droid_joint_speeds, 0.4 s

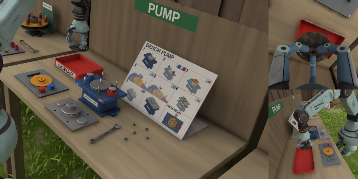R joints -23 38 72 -3 64 -57, 548 233 155, 0 0 -100, 15 99 0, 24, tips 0 -21 132, 16 10 132, -18 9 132. Torso joints 287. Base. Camera -324 -1022 758, 64 60 -48, 73 -68 12

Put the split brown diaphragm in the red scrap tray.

[-0.19, 0.51, -0.58, -0.03, 0.08, -0.02, 0.94, 0.000, 0.000, 0.000, 0.000, 0.000, 0.000, 0.000, 0.000, 0.000, 0.000, 0.000, 0.000, 0.000]
